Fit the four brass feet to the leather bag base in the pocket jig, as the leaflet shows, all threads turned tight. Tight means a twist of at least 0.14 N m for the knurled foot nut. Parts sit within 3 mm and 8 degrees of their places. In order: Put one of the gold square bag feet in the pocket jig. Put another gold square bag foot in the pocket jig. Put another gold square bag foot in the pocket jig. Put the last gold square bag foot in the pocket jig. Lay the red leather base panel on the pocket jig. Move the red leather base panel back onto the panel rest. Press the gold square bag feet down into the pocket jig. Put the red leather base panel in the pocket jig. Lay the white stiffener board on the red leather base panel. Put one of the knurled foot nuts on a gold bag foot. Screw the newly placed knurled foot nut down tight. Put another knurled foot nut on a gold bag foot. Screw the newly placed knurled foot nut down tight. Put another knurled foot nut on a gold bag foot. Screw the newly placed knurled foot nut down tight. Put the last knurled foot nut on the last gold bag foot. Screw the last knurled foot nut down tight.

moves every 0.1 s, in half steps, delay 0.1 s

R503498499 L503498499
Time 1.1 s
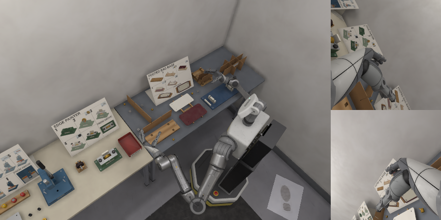C557 R608868578410485460461491592104t509490633i525612635m507613635r489613631e725930544 L492856439511482598599498489103t509510633i525388635m507387635r489387631e571902332

R503496499 L503494499
R503486499e498488499 L503486499e499488502
R502474501e498476499 L502474501e499476502
R503464499e498464499 L502464501e500464500
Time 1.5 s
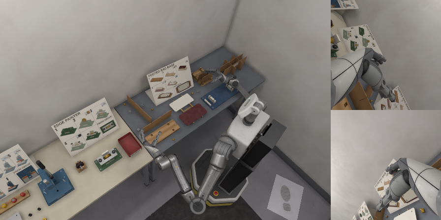C557 R608867578410485460461491592104t509490633i525612635m507613635r489613631e725929544 L492855439511483598599498489103t509510633i525388635m507387635r489387631e571901332

R503456499e499458504 L503454499e497460501
R503446499e500452511 L503444499e495456502
R503448499e499454508 L503448499e496458501
R502456501e499458502 L503456499e497460501
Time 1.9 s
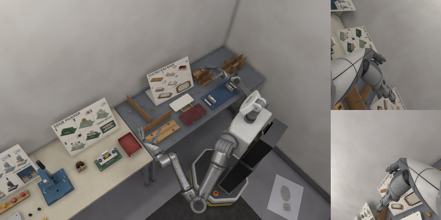C557 R608856578410485460461491592104t509490633i525612635m507613635r489613631e725920545 L491844439511482598599498489103t509510633i525388635m507387635r489387631e570893333

R502458501e498460499 L503458499e500460500
R503458499e500458500 L503456499e499458502
R503456499e500458500 L502456501e497458501
R503458499e498460499 L502458501e499458502
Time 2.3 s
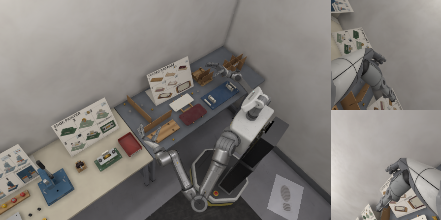C557 R608848578410485460461491592104t509490633i525612635m507613635r489613631e725911545 L491836439511483598599498489103t509510633i525388635m507387635r489387631e570884333

R502458501e498458499 L503458499e500458500
R503458499e500458500 L503456499e500458500
R503456499e499458502 L504456499e499460502
R503456499e499458502 L504456499e499460502
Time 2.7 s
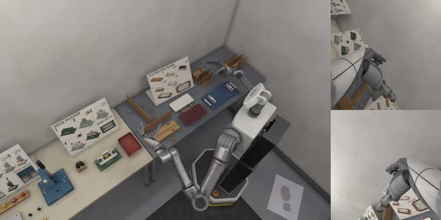C557 R608838578410485460461491592104t509490633i525612635m507613635r489613631e725902545 L491826439511483598599498489103t509510633i525388635m507387635r489387631e570875332

R502460501e498460499 L503458499e499460502
R503460499e499460497 L503458499e499458502
R503458499e498458499 L503458499e499458502
R503454499e499458502 L503456499e497458501
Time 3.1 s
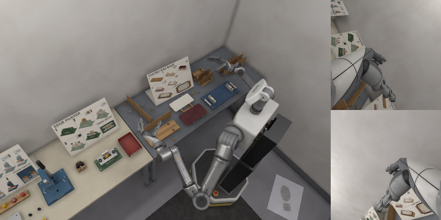C557 R608831578410485460461491592104t509490633i525612635m507613635r489613631e725893545 L492819439511483598599498489103t509510633i525388635m507387635r489387631e570866333

R503458499e498460499 L503458499e497458501
R503468499e499464491 L502466501e502460501
R502480501e500474489 L502478501e504470501
L503490499e502488501
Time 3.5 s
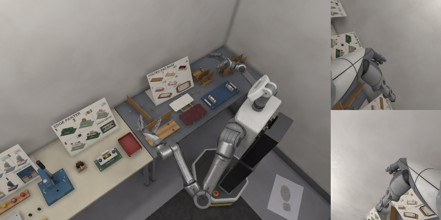C557 R608822578410485460461491592104t509490633i525612635m507613635r489613631e725885544 L491810439511483598599498489103t509510633i525388635m507387635r489387631e570857332

hold
hold
hold
hold
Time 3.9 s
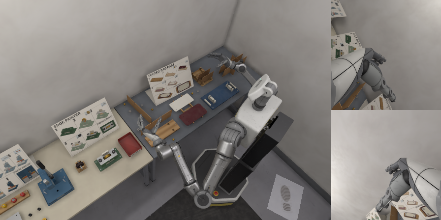C557 R607822578410485460461491592104t509490633i525612635m507613635r489613631e725883543 L491810439511483598599498489103t509510633i525388635m507387635r489387631e571856332

R503496497
R500490494494498504500
R495478485485490512500e489502507
R488460473471482522500e480500514
R482442462454472528500e470502519
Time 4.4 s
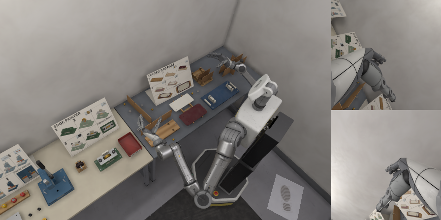C557 R607819577412479458458494591104t509490633i525612635m507613635r489613631e724884544 L492810439511483598599498489103t509510633i525388635m507387635r489387631e571856332

R479428457437462535500e457502521
R477420456418452539500e446502526
R475422464402442538500e439502528
R464432475388434535500e430500531
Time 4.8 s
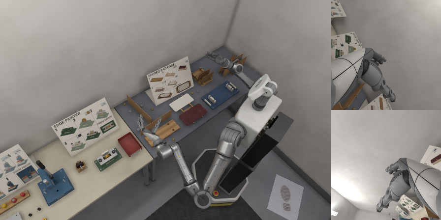C557 R603806569429446454439513578104t509490633i525612635m507613635r489613631e716883549 L491809439511483598599498489103t509510633i525388635m507387635r489387631e571856332

R448450484376428526500
R426478487364420514500
R403512481358418499500
R378550461355418483500
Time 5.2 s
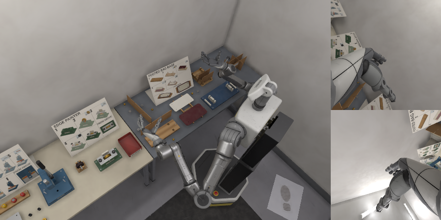C557 R593792567465406503406535502104t509490633i525612635m507613635r489613631e700883556 L491810439511483598599498489103t509510633i525388635m507387635r489387631e571856332

R365588431358420465500
R367622396362426447500e425464539
R384650366372436430500e427456540
R417670344385446417500e429452539
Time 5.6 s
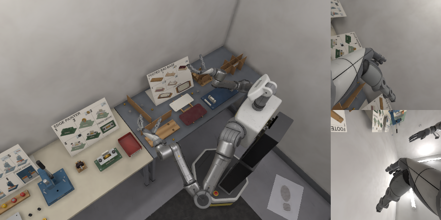C557 R567806559439442554428512431104t509490633i525612635m506613635r489613631e683879563 L491810439511482598599498489103t509510633i525388635m507387635r489387631e571856332

R460678336403458409500e435450539
R501676339419470404500e439450536
R535662358436480405500e444450531
R558644383453488411500e450452527
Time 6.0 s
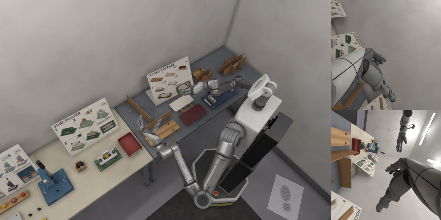C557 R549851522416540536453476415104t509490633i525612635m506613635r489613631e669872568 L491810439511482598599498489103t509510633i525388635m507387635r489387631e571856332

R570622408468492421500e458458523
R570596433479496433500e464464517
R560568457488500449500e472470513
R543540475492500468500e481478510
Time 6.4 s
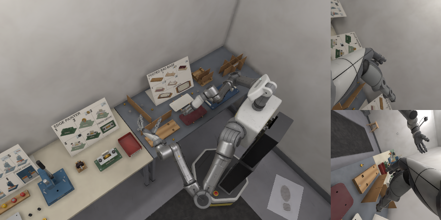C557 R561878501446583516445480419104t509490633i525612635m506613635r489613631e661865572 L491810439511482598599498489103t509510633i525388635m507387635r489387631e571856333

R523516489495500483500
R510502497
hold
R502498501
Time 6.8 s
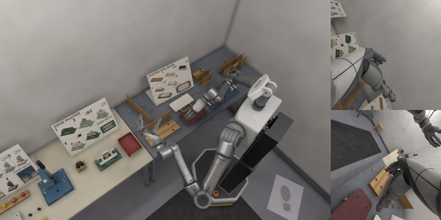C557 R569887496465593511441488420104t509490633i525612635m506613635r489613631e659862573 L491810439511482598599498489103t509510633i525388635m507387635r489387631e571856332

hold
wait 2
R504496501
hold
R504498499
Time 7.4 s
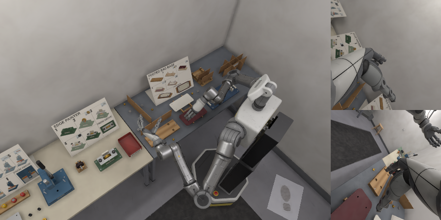C557 R569886496465593511441487420104t509490633i525612635m506613635r489613631e659862573 L491810439511482598599498489103t509510633i525388635m507387635r489387631e571856332

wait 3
Ri499500500m500493500r500498500
Ri496500500m499472494r499479500
Ri493500500m499446474r499445485
Ri493500499m500445451r500438458
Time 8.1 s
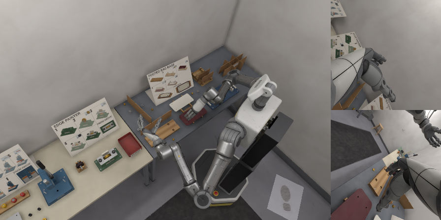C557 R569886496465593511441487420101t509490633i523612635m506602634r488607632e659862573 L491810439511482598599498489103t509510633i525388635m507387635r489387631e571856332

Rm501467458r501457444
Ri498502499m501490477r502485458
hold
Rm500499494r501500494
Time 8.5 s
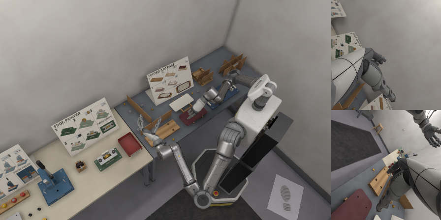C557 R569886496465593511441487420072t509490633i517608636m506548588r488544582e659862573 L491810439511482598599498489103t509510633i525388635m507387635r489387631e571856332

R502496501t501504501i499500500r500500498
R499482497500498500500t501507501i500496501
R495472490502496501500t502509500i500493500
R478494471502490501500t501510500i500490500
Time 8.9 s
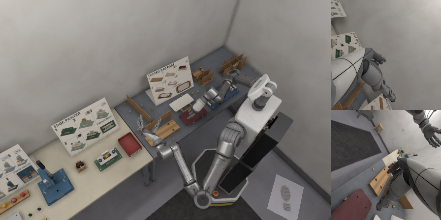C557 R569886496465593511442487420070t509492634i516609635m506547581r489543572e658861573 L491810439511482598599498489103t509510633i525388635m507387635r489387631e571856332

R463526455503484499500t502510500i500491499
R452546443503478499500t502510500i500491500
R450552438502476501500t502511500i500491500
R448554437501476503500t502511500i500490500
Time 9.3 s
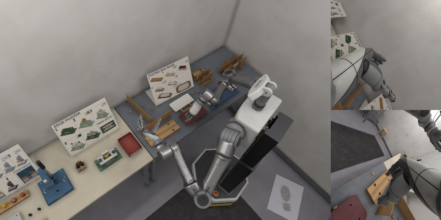C557 R561889488464593509451490414049t511506634i516595635m506547580r489543572e647860569 L491810439511482598599498489103t509510633i525388635m507387635r489387631e571856332

R450556438502478501500t502510500i500489500
R449558440504478501500t502509500i500489500
R451556440503478503500t501508500i500489500
R454552444501478503500t501507500i500489500
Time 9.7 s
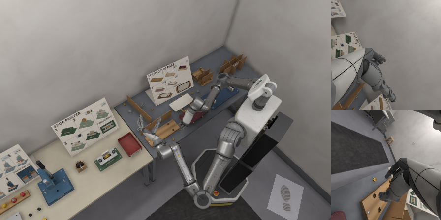C557 R549901475463593505466492406029t513519634i516582636m506547580r489543572e633861560 L491810439511482598599498489103t509510633i525388635m507387635r489387631e571856333

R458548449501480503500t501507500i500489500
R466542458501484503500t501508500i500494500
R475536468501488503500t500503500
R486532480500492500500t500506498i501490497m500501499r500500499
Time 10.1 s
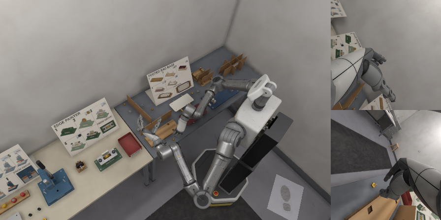C557 R540911465462593502479493403016t515527634i516571636m506546580r489543572e622859550 L491810439511482598599498489103t509510633i525388635m507387635r489387631e571856333

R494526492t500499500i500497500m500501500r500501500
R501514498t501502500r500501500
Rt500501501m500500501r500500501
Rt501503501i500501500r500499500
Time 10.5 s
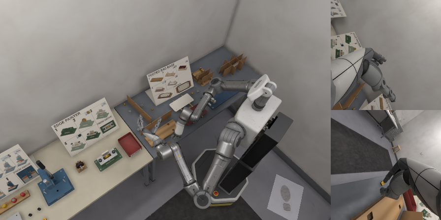C557 R536918461462593500483493402010t515531634i517566635m507547580r489544571e619859547 L491810439511482598599498489103t509510633i525388635m507387635r489387631e571856333

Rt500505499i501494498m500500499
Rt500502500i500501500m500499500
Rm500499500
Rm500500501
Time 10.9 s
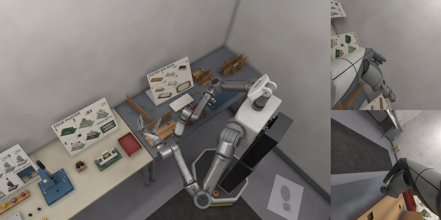C557 R536918461462593500483493402005t516535634i517564635m507547580r489543571e619859547 L491810439511482598599498489103t509510633i525388635m507387635r489387631e571856333

hold
hold
R503482499
R498468495499498502500
R479470482499494502500
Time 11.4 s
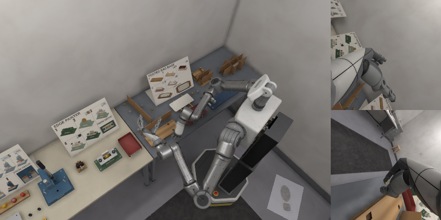C557 R536915461462592500483493402007t516534634i517567636m507547581r489543571e619859547 L491810439511482598599498489103t509510633i525388635m507387635r489387631e571856333

R461482465500490500500
R452494456500488500500
R451502453500486500500
R458506462499488502500
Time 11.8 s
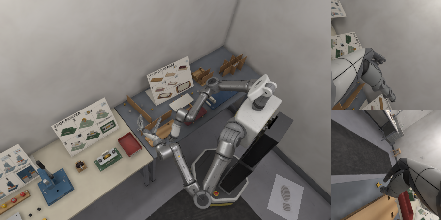C557 R527913454462592497491493401007t516534634i517567636m507547581r489543571e610852541 L491810439511482598599498489103t509510633i525388635m507387635r489387631e571856333

R468508470499492502500e465474449
R483514483e475478464
R494516494501498503500e486486478
R502512501
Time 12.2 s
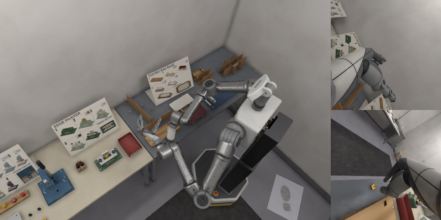C557 R521916448462592495496493400007t516534634i517567636m507547581r489543571e603846531 L491810439511482598599498489103t509510633i525388635m507387635r489387631e571856333

hold
R504498501500500500500
hold
hold
hold
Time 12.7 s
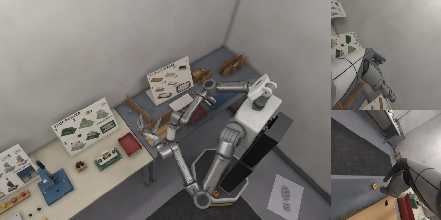C557 R520917448462592495497493400007t516534634i517567636m507547581r489543571e602846531 L491810439511482598599498489103t509510633i525388635m507387635r489387631e571856333

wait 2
R503512499
R503526499
R504528499
R504522499
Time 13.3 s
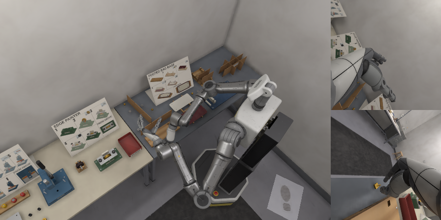C557 R520921448462592495497493400007t516534634i517567636m507547581r489543571e602847529 L491810439511482598599498489103t509510633i525388635m507387635r489387631e571856333

R504516501500500500500
R502512501
hold
hold
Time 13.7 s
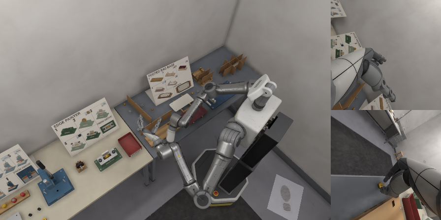C557 R520925448462592495497493400007t516534634i517567636m507547581r489543571e603850527 L491810439511482598599498489103t509510633i525388635m507387635r489387631e571856333

hold
R504498501
Rt500502500i500498500
Rt501505500i500495500
Ri501494500
Rt501504500i501494500
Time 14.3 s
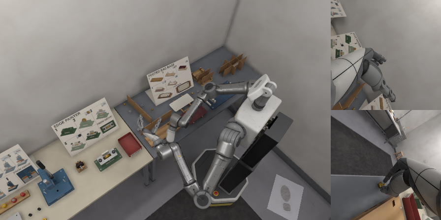C557 R520925448462592495497493400004t516536634i517565636m507547581r489543571e603850527 L491810439511482598599498489103t509510633i525388635m507387635r489387631e571856333

Rt501504500i501494500
Ri500494500
Rt500504500
Rt500502499i500496498m500500499
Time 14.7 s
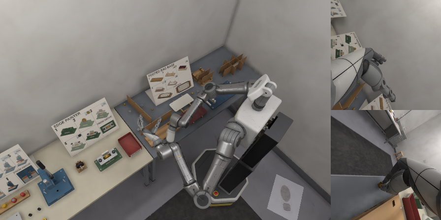C557 R520925448462592495497493400000t517541634i517559636m507547581r489543571e603850527 L491810439511482598599498489103t509510633i525388635m507387635r489387631e571856333

Rt500503499i501496498m500500497r500501498
Rm500500496r500500497
Rt500503499r500500497
Rt500503499m500500498r500500498
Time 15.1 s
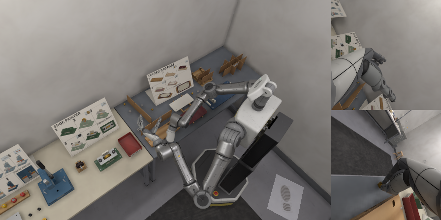C557 R520925448462592495497493400000t517540634i518558636m507547577r489543569e603850527 L491810439511482598599498489103t509510633i525388635m507387635r489387631e571856333

hold
R504494499
R503480499
R497464501500504500500
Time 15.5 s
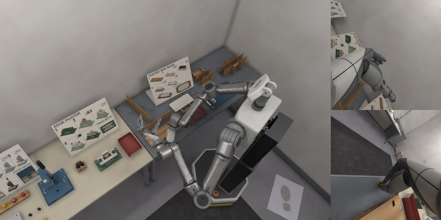C557 R521924448462592495497493400000t517541634i518558636m507547576r489544568e603850527 L491810439511482598599498489103t509510633i525388635m507387635r489387631e571856333

R480450508500516500500e487472508
R459446513500530500500e480462502
R445454517500538500500e482472490
R439466517499542502500e485482478
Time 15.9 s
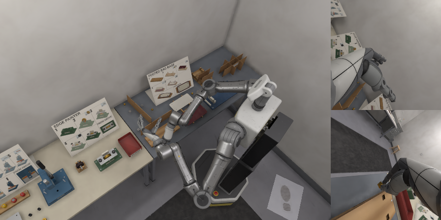C557 R514914451462593501482493402000t517541634i518558636m507547576r489544568e601844529 L491810439511482598599498489103t509510633i525388635m507387635r489387631e571856333

R445478519499538502500e487488472
R456486516499532502500e487494470
R473502510501520503500e495504473
R490514505
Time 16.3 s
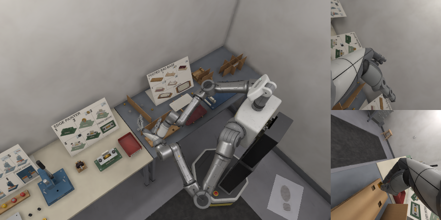C557 R503911455464593510458493410000t517541634i518558636m507547576r489544568e598841525 L491810439511482598599498489103t509510633i525388635m507387635r489387631e571856333

R499512502
hold
hold
R504498499
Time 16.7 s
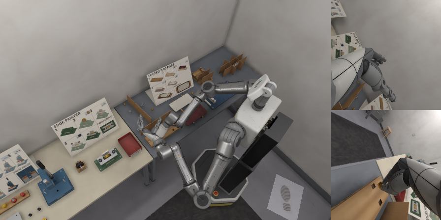C557 R502913455463592511456493410000t517541634i518558636m507547576r489544568e598842523 L491810439511482598599498489103t509510633i525388635m507387635r489387631e571856333

hold
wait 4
R504510501500504500500
R504520499500506500500
R504524499
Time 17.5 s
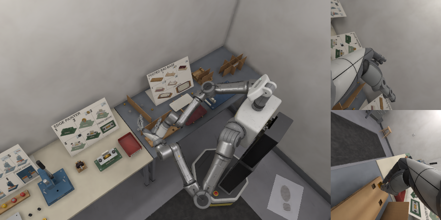C557 R502914455463592511456493411000t517541634i518558636m507547576r489544568e598843523 L491810439511482598599498489103t509510633i525388635m507387635r489387631e571856333

R502520501499502502500
R503514499
R504510499
R504508501
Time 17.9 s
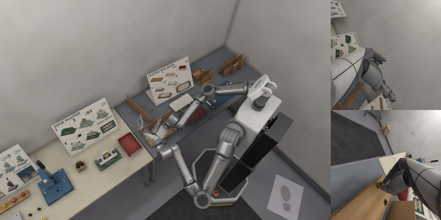C557 R502919455463592512454493412000t517541634i518558636m507547576r489544568e599847520 L491810439511482598599498489103t509510633i525388635m507387635r489387631e571856333

R504508501
R504508501
R502506501
hold
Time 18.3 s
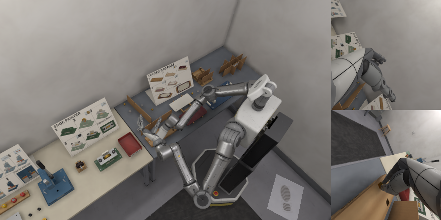C557 R502921455463592512454493412000t517541634i518558636m507547576r489544568e600848519 L491810439511482598599498489103t509510633i525388635m507387635r489387631e571856333

R504498499
hold
hold
hold
